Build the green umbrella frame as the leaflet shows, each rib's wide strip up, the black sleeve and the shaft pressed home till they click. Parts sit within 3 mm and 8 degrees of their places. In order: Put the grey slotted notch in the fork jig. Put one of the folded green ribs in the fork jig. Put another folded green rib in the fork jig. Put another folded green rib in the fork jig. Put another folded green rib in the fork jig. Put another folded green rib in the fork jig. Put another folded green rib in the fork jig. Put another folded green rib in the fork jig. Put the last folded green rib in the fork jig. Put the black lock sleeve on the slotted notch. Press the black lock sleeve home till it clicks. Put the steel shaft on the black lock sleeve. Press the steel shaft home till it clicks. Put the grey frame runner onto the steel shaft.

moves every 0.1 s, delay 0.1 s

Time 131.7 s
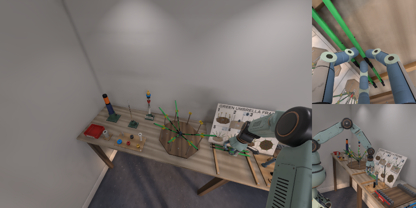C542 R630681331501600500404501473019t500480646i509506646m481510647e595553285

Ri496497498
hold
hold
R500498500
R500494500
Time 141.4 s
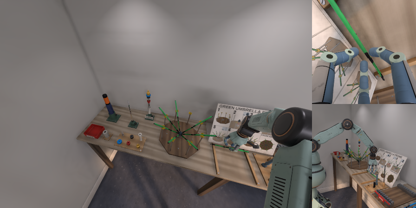C542 R632678338500600500404500473024t500479647i517510646m482510647e595556286

R500508500
R500505500
hold
hold
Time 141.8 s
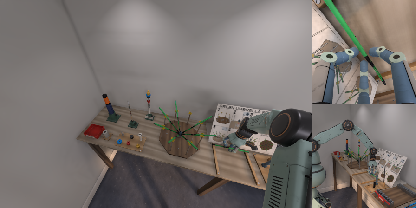C542 R632681338500600500404501473024t500479647i517510646m482510647e595557287

hold
Ri496498501
hold
hold
Ri495497499
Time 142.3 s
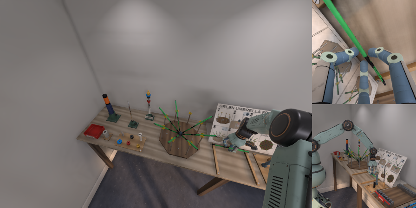C542 R632681338501600500404501473022t500479647i514508648m482510647e595557287

Ri494496498
Ri494496498
Ri494497498
Ri494497498
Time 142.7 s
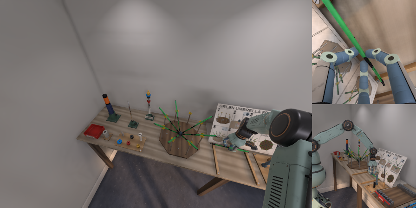C542 R632681338501600500404501473019t500479647i509506646m482510647e595557287

Ri494496497
Ri493496497m501501500
Ri493495496
hold
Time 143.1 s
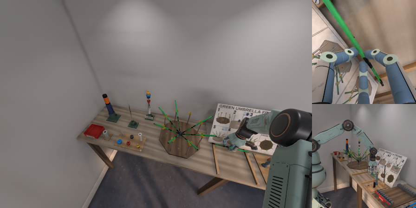C542 R632681338501600500404501473018t500479647i508505646m481509647e595557287

Ri493495496
R500498500
R500494500
R498487501501499499500
